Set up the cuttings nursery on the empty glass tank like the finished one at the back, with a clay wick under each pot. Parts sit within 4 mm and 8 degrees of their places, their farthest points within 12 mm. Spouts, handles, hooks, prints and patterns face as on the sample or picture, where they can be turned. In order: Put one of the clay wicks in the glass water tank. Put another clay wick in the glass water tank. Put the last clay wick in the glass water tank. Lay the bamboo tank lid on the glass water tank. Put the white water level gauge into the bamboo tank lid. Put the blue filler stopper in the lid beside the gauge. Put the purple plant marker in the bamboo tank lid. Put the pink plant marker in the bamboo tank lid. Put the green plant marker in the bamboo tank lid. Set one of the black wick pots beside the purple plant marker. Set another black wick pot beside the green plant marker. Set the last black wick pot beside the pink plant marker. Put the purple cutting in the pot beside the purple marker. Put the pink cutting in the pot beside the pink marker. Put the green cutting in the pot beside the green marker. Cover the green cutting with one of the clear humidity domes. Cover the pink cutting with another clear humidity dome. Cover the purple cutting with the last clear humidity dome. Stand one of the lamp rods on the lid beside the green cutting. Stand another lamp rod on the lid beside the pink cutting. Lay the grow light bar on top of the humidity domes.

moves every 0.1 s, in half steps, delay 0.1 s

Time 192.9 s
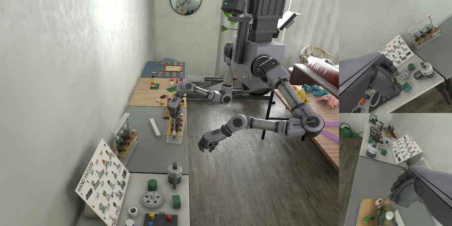C527 R512714651498600498439497420004t515537624i521556625m505555625r488543556l472540551e603685678 L550689518483599501598517495023t515472624i522434625m505434625r489460566l473462560e662641499

R494506499497500504500t500506498m500496498
R496508499
R500510500i500497498
R502510498t501507498
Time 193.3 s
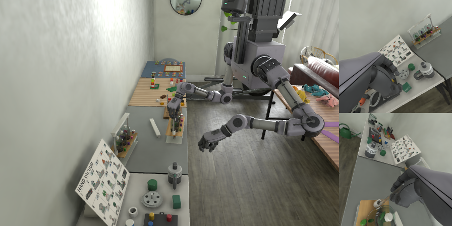C527 R511715651496600497440495420004t515536624i521555625m505555624r488543556l472540551e604685678 L550689518483599501598517495023t515472624i522434625m505434625r489460566l473462560e662641499

R500498500t501509498i500496499
R500496500t501509497
hold
Ri500495498
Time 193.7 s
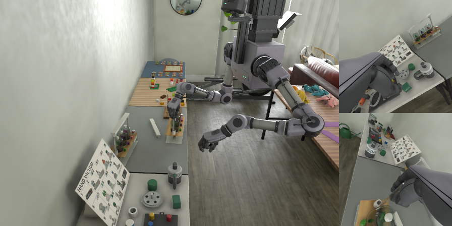C527 R511715651497600497440495420004t515536624i521556626m505555624r488543556l472540551e603685678 L550689518483599501598517495023t515472624i522434625m505434625r489460566l473462560e662641499

hold
hold
R502494500
R506488501
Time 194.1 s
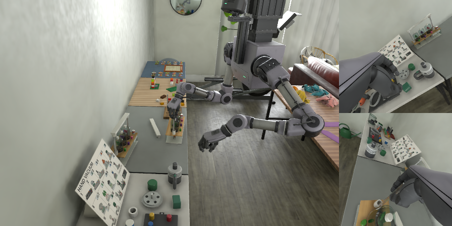C527 R512714651496600497439495421004t515536624i521555625m505555624r488543556l472540551e604685678 L550689518483599501598517495023t515472624i522434625m505434625r489460566l473462560e662641499

R510490503
R512496504
R512500504
R512500502
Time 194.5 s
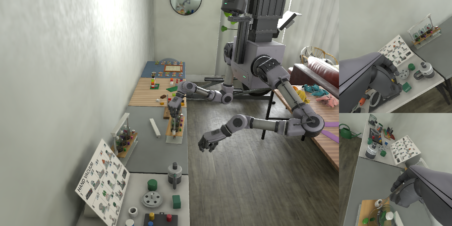C527 R514713652497600497439495421004t515536624i521555625m505555624r488543556l472540551e605685679 L550689518483599501598517495023t515472624i522434625m505434625r489460566l473462560e662641499

hold
R502498500
hold
hold
hold
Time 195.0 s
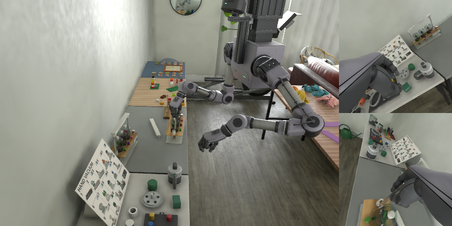C527 R515713652497600497439495421004t515536624i521555625m505555624r488543556l472540551e606686679 L550689518483599501598517495023t515472624i522434625m505434625r489460566l473462560e662641499

R498500500498500500500
R494502499496500497500
R492502501496500497500
R490502501494500497500
R490504499492500497500
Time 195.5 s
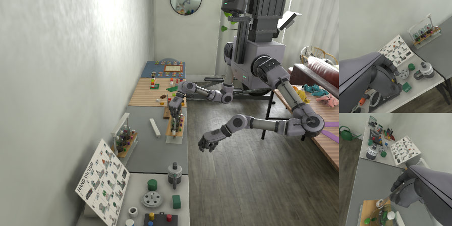C527 R513713651498600494439494421004t515536624i521555625m505555624r488543556l472540551e604685682 L550689518483599501598517495023t515472624i522434625m505434625r489460566l473462560e662641499

R490504499492500497500
R492504499494500497500
R494506499496500499500
R496508499
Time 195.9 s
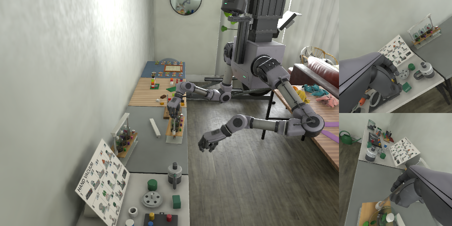C527 R511714651500599489439491421004t515536624i521555625m505555624r488543556l472540551e602685684 L550689518483599501598517495023t515472624i522434625m505434625r489460566l473462560e662641499

R498508500498500500500
R500506500
R500504500
hold
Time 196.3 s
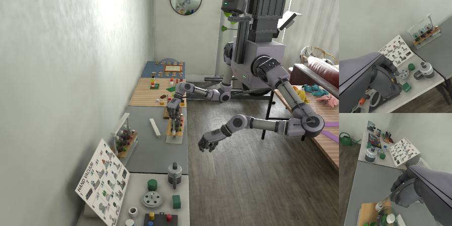C527 R511715651500599488439491421004t515536624i521555625m505555624r488543556l472540551e602685685 L550689518483599501598517495023t515472624i522434625m505434625r489460566l473462560e662641499

hold
hold
Rt501516495i499492497m500494498r500499501
Rt502524490i499487495m500490495
R500506500t502525489i499486494m500489494
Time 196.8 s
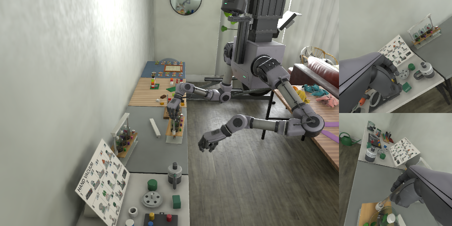C527 R511716651500599488439491421003t515537624i521555625m505555625r488542557l472540551e602685685 L550689518483599501598517495023t515472624i522434625m505434625r489460566l473462560e662641499

R500512500t503525489i499485494m500488494r500500499
R502516500r500501499
R504520501t503527488i499484493m500486493
R504518501
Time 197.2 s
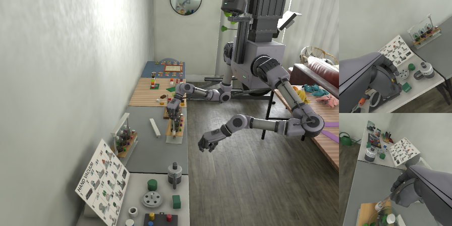C527 R511717651500599488439490421002t515538623i521555625m505555625r488543556l472540551e603685685 L550689518483599501598517495023t515472624i522434625m505434625r489460566l473462560e662641499

hold
hold
hold
R508514501503500496500
R512516504
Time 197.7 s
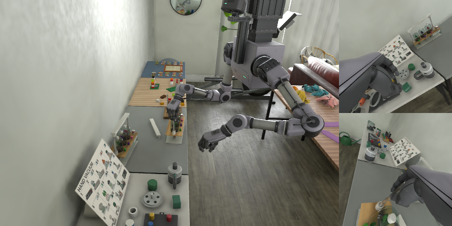C527 R511718651500599489439491421002t515538623i521555625m505555625r488543556l472540551e603685684 L550689518483599501598517495023t515472624i522434625m505434625r489460566l473462560e662641499

R512520504
R508524503
R506526501
R506526501
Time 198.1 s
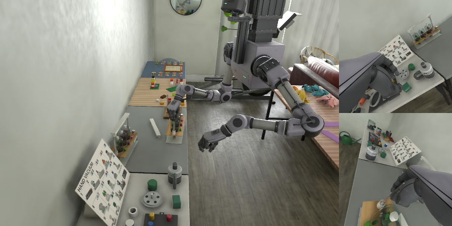C527 R512720651500599489439491421002t515538623i521555625m505555625r488543556l472540551e604685685 L550689518483599501598517495023t515472624i522434625m505434625r489460566l473462560e662641499

R506526501
R506524501
R506520501
hold
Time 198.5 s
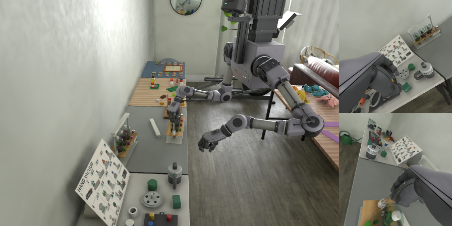C527 R511723651500599489439491421002t514538623i521554625m505555625r488543556l472540551e604685685 L550689518483599501598517495023t515472624i522434625m505434625r489460566l473462560e662641499

hold
R502500500500500500500
hold
Rt505526488m500484491
hold
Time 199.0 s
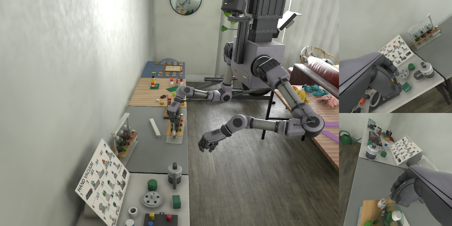C527 R512722651499599489439491421002t514538623i521554625m505556625r488543556l472540551e604685685 L550689518483599501598517495023t515472624i522434625m505434625r489460566l473462560e662641499

R500500500500500500500
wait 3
Rt503519492i499489495m500489494
Rt501506498i500497499m500497498
Rt500499500i500501500m500501500
hold
Rt500499500m500501500
Ri500500499m500501500
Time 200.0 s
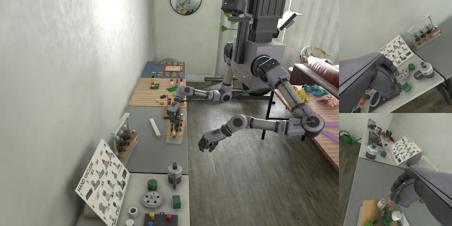C527 R512722651499599489439491421007t515536624i521557625m505558626r488543556l472540551e604685685 L550689518483599501598517495023t515472624i522434625m505434625r489460566l473462560e662641499

Rt500497500i500503500m500503500
Rt500495500i501506500m500506500r500499503l500499503
Rt500495500i501506500m500506499r500499505l500498505
Rt500498501i500503500m500503500r500499505l501498505
R500498500t500498500i500502500m500501500r500499505l500499505
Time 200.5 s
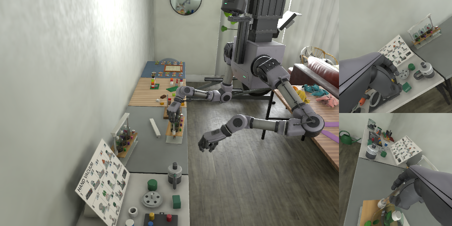C527 R512722651499599489439491421017t515531624i522563625m505564625r488542560l473538556e604685685 L550689518483599501598517495023t515472624i522434625m505434625r489460566l473462560e662641499

R502486500501500496500t500497500i500502500m500502500r500499505
R504466501r500498504
R502428502i500502500l500500501
R495402509500502502500t500500501i500501500r500499501
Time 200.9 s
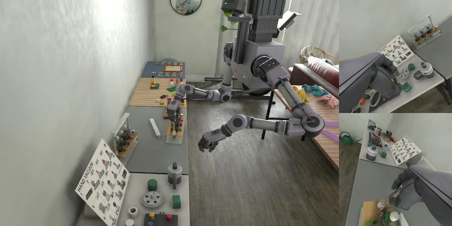C527 R512714651501599489439492421022t515528624i522565625m505565625r489540565l473538559e603685685 L550689518483599501598517495023t515472624i522434625m505434625r489460566l473462560e662641499

R477400533499512504500m500499500
R461420561497524508500
R449462585497534510500
R441498598496540512500
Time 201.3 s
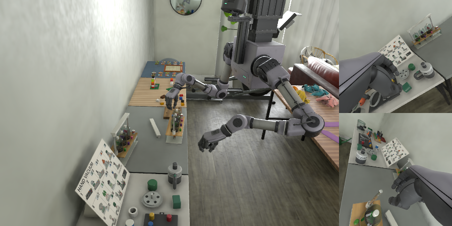C527 R503698666492599488425486435021t515529625i522565625m505565625r489540566l473538559e598681703 L550689518483599501598517495023t515472624i522434625m505434625r489460566l473462560e662641499

R436518602494540513500
R436522604494542513500
R440524604496542512500
R446526609498544512500
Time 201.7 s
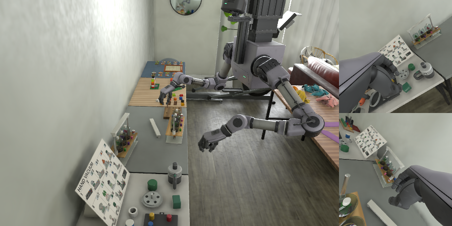C527 R490701686482598488412478458021t515529625i522565625m505564625r489540566l473538559e598673720 L550689518483599501598517495023t515472624i522434625m505434625r489460566l473462560e662641499

R453526612499544510500
R462528618497546508500
R474526620497544504500
R484528623500544500500
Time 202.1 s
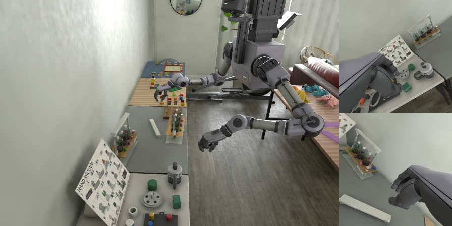C527 R482707714474596493404474492021t515529625i522565625m505564625r489540566l473538559e598668729 L550689518483599501598517495023t515472624i522434625m505434625r489460566l473462560e662641499

R494526624501544496500
R506524622499544494500
R518524626499542490500
R526524623500540486500
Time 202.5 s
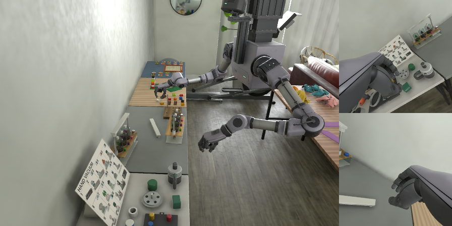C527 R483711737478598499404479520021t515529625i522565625m505564625r489540566l473538559e598661737 L550689518483599501598517495023t515472624i522434625m505434625r489460566l473462560e662641499

R529522618498540486500
R535522618498538484500
R537520619498536484500
R535518616498538484500
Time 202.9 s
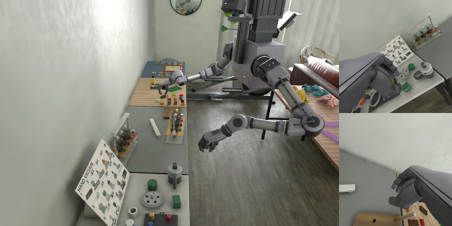C527 R492716766491600501413492549021t515529625i522565625m505564625r489540566l473538559e597653744 L550689518483599501598517495023t515472624i522434625m505434625r489460566l473462560e662641499

R536518614498538484500
R531520604498534486500
R522526570499522490500
R513532536501512494500
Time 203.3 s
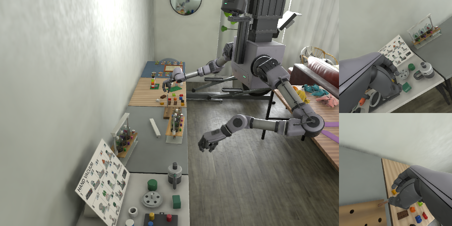C527 R498720785500600500425500566021t515529625i522565625m505564625r489540566l473538559e592651744 L550689518483599501598517495023t515472624i522434625m505434625r489460566l473462560e662641499

R504522511
R500508502
R500502500
hold
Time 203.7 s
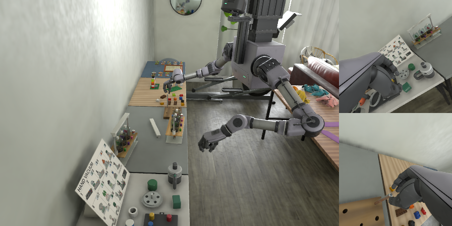C527 R498723786501600501426500567021t515529625i522565625m505564625r489540566l473538559e591653742 L550689518483599501598517495023t515472624i522434625m505434625r489460566l473462560e662641499

hold
hold
R500504500500510500500
R500512500500522500500
R498524500500524502500
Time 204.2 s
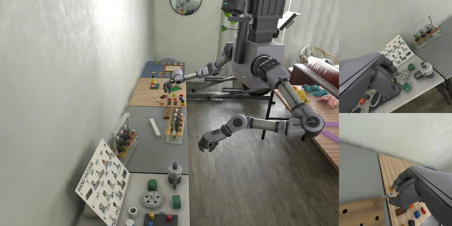C527 R498724786501600501430500571021t515529625i522565625m505564625r489540566l473538559e590655740 L550689518483599501598517495023t515472624i522434625m505434625r489460566l473462560e662641499

R498538500500522502500
R500550498500514500500
R500556498
R500550500
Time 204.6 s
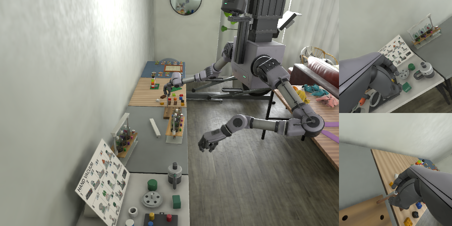C527 R498733786501600500440500580021t515529625i522565625m505564625r489540566l473538559e583661732 L550689518483599501598517495023t515472624i522434625m505434625r489460566l473462560e662641499

R500540500t500504499i500499500m500499500
R500522500t500507499i500496500m500496500
R500510500
Ri500496500m500496500
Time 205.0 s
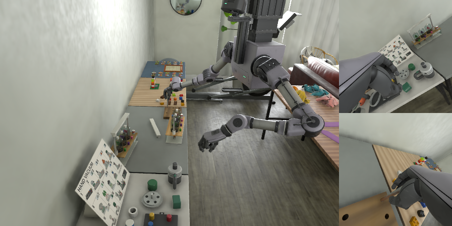C527 R498740786501600500440500580014t515533624i522563625m505562625r489540566l473538559e579662728 L550689518483599501598517495023t515472624i522434625m505434625r489460566l473462560e662641499

Rt500503500i500496500m500496500
R502498500t500503500i500496500m500496500
R502494500i500495500m500496500
R500476502t500499500i500495500m500495500
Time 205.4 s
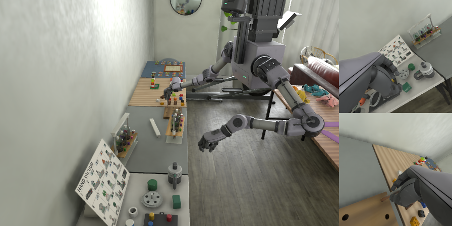C527 R498740786501600500440500580007t515536624i521559625m505558625r489540566l473538559e580662728 L550689518483599501598517495023t515472624i522434625m505434625r489460566l473462560e662641499

R498454502t501502499i500499499m500499499
R500422502t501507498i500499499m500499499r500500499l500500499
R500394500t501513496i500498498m500498498r500500497l500500497
R494382489500498502500i500496498m500496498
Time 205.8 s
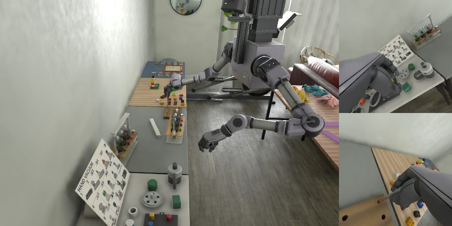C527 R498723786500600501440499580005t515538624i521558625m505557625r489540565l473538558e589656739 L550689518483599501598517495023t515472624i522434625m505434625r489460566l473462560e662641499

R486386470503496505500i500494498m500495498r500500497
R473408433507492507500r500500497l500500498
R461440407511488510500l500500498
R454470388514486514500t501509497r500500497l500500498
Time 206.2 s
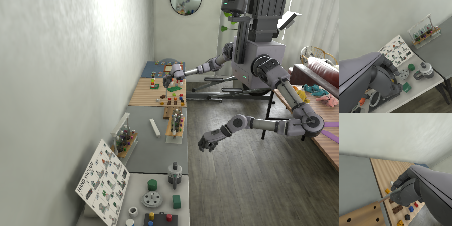C527 R494705777496600505436493577004t515538624i521558625m505557625r489540561l473538555e593648747 L550689518483599501598517495023t515472624i522434625m505434625r489460566l473462560e662641499

R455488380516484516500r500501497l500501498
R470496376512478512500
R488496375511470508500r500501498l500501498
R519496384506462501500
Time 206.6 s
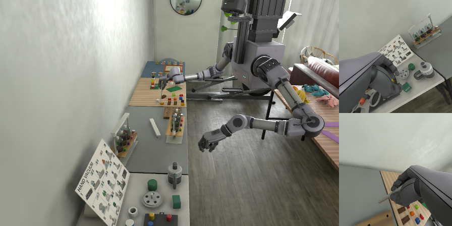C527 R486702748484598515425478563004t515538624i521558625m505557625r488541558l473539553e594664732 L550689518483599501598517495023t515472624i522434625m505434625r489460566l473462560e662641499

R548498392501454494500
R573496404496448489500r500501499l500501499
R587496416494446485500
R591496429493448481500
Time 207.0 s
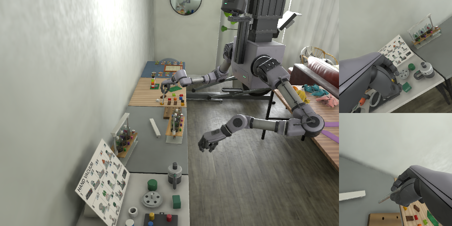C527 R497701728485598510409482537004t515538624i521558625m505557625r488542557l472539552e608658740 L550689518483599501598517495023t515472624i522434625m505434625r489460566l473462560e662641499

R593500433491450478500
R586522438491454478500
R573546446491462480500
R546556464494476489500
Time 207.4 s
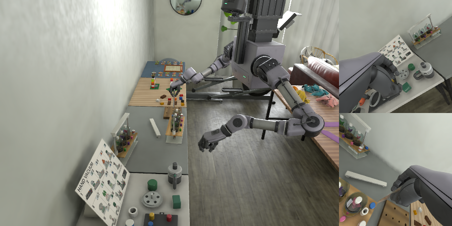C527 R518705713498600502400498501004t515538624i521558625m505557625r488542556l472540551e614641752 L550689518483599501598517495023t515472624i522434625m505434625r489460566l473462560e662641499

R520552485497488495500
R505534497
R500514500498500498500
hold
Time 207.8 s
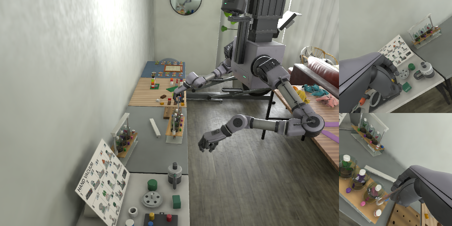C527 R521713711500600500400500495004t515538624i521558625m505557625r488542556l472540551e619651745 L550689518483599501598517495023t515472624i522434625m505434625r489460566l473462560e662641499

hold
hold
hold
R500504502502500502500
R497506504503500505500
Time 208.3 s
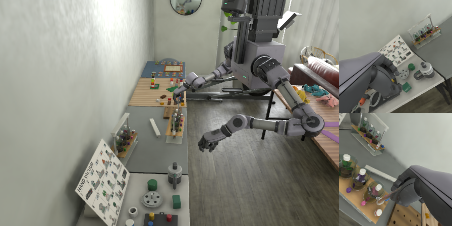C527 R521713711500600500400500495004t515538624i521558625m505557625r488542556l472540551e620651745 L550689518483599501598517495023t515472624i522434625m505434625r489460566l473462560e662641499

R495506503505500507500
R495506503503500507500
R498508502501500504500
R498508502
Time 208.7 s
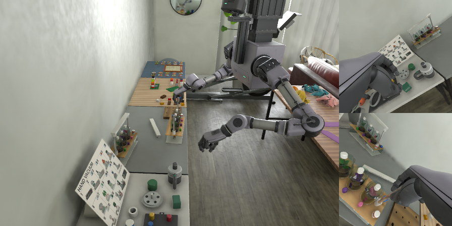C527 R520715712496600503400496495004t515538624i521558625m505557625r488542556l472540551e622654742 L550689518483599501598517495023t515472624i522434625m505434625r489460566l473462560e662641499

R498508500
R500508500
hold
hold
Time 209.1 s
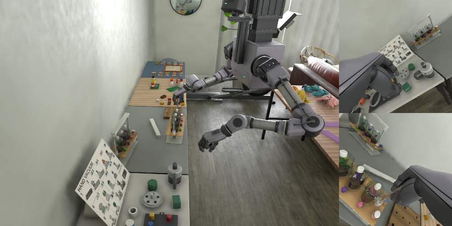C527 R520716712496600503400496495004t515538624i521558625m505556625r488542556l472540551e622656740 L550689518483599501598517495023t515472624i522434625m505434625r489460566l473462560e662641499

hold
Rt501512496i499493498m500493497r500501500
R498500500t502521491i499489496m500489494
R498506500t503527487i499486494m500486492
R500512500i499486494
R502516500i499485494
R502520500
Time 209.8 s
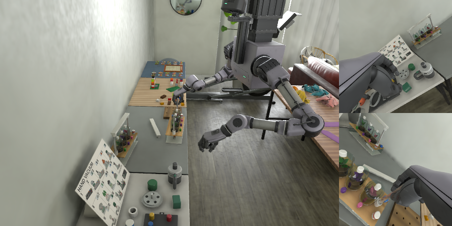C527 R519717712495600503400495495002t514540623i521557625m505556624r488543556l472540551e622658738 L550689518483599501598517495023t515472624i522434625m505434625r489460566l473462560e662641499

R504518501
hold
hold
hold
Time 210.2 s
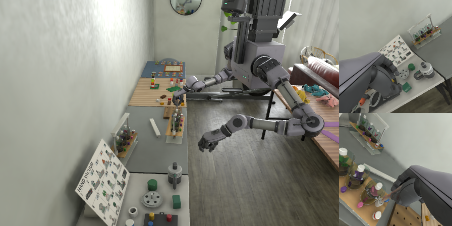C527 R519718712495600503400495495002t514540623i521557625m505556624r488543556l472540551e623659737 L550689518483599501598517495023t515472624i522434625m505434625r489460566l473462560e662641499

R506512503
R507516505
R505520505
R504520503
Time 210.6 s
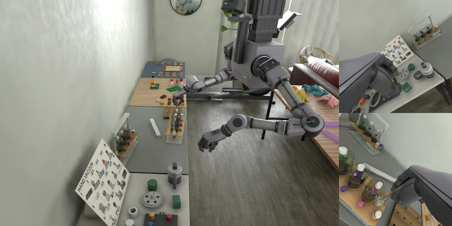C527 R519719712495600503400495495002t514540623i521557625m505556624r488543556l472540551e623660737 L550689518483599501598517495023t515472624i522434625m505434625r489460566l473462560e662641499

R504522501
R506522501
R506522501
R504520501
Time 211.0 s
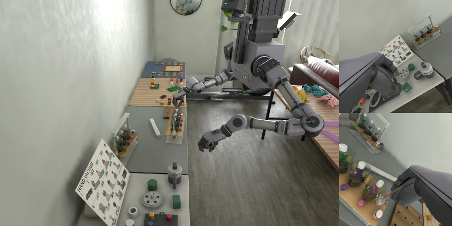C527 R519722712495600503400495495002t514540623i521557625m505556624r488543556l472540551e624662734 L550689518483599501598517495023t515472624i522434625m505434625r489460566l473462560e662641499

R504516501
hold
hold
R502500498500500500500
hold
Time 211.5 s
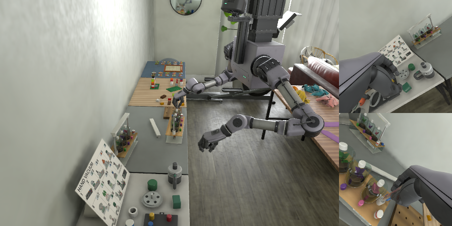C527 R519722712495600503400495495002t514540623i521557625m505556625r488543556l472540551e624662734 L550689518483599501598517495023t515472624i522434625m505434625r489460566l473462560e662641499

hold
R500502500
Rt504523490i499486494m500487493
Rt501511496i500494498m500494497
Rt500499500i500501500m500501500
hold
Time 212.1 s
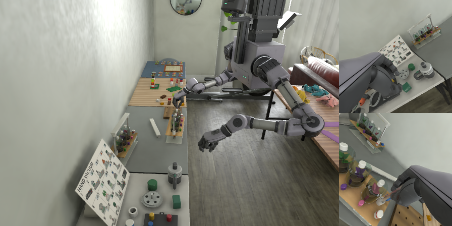C527 R519722712495600503400495495004t514539623i521558625m505557625r488543556l472540551e624662734 L550689518483599501598517495023t515472624i522434625m505434625r489460566l473462560e662641499

Ri500501500
Rt500500499m500501500
Rt500499500i500501500m500502500
Rt500496500i500503500m500504500
Ri500504500
Rt500498500
